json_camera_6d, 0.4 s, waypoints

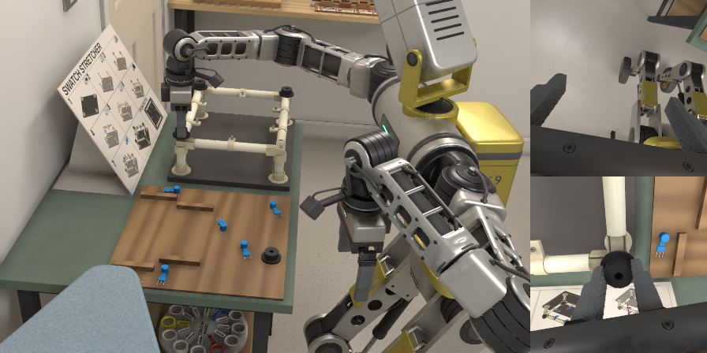R -199 -114 1642, -5 85 53, 11 53 -84, 28. L 139 145 1095, -5 85 53, -11 -53 84, 110. Base. Camera 920, 5 -85 -53
{"right": {"position": [-0.199, -0.114, 1.642], "rotation": [0.993, -0.015, 0.118, 0.108, 0.528, -0.843], "gripper": 0.028}, "left": {"position": [0.139, 0.145, 1.095], "rotation": [-0.992, 0.016, -0.123, -0.112, -0.533, 0.838], "gripper": 0.110}, "base": [0.000, 0.000, 0.000]}

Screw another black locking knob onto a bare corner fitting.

{"right": {"position": [-0.199, -0.107, 1.646], "rotation": [0.994, -0.008, 0.107, 0.095, 0.528, -0.844], "gripper": 0.000}, "left": {"position": [0.139, 0.145, 1.095], "rotation": [-0.992, 0.016, -0.123, -0.113, -0.534, 0.838], "gripper": 0.110}, "base": [0.000, 0.000, 0.000]}
